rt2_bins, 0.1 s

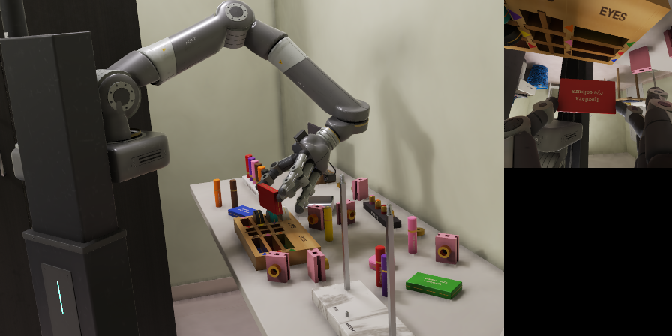R 277 -307 168, -73 41 -54, -49 -87 1, 94, tips 0 -62 176, 30 105 172, 0 55 178, -30 98 175. Base. Camera -909 -1161 593, 77 59 -24, 59 -80 -8

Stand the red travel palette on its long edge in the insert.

0 124 126 120 129 129 116 123 128 128 128 128 128 128 128 128 128 128 128 128 128 128 128
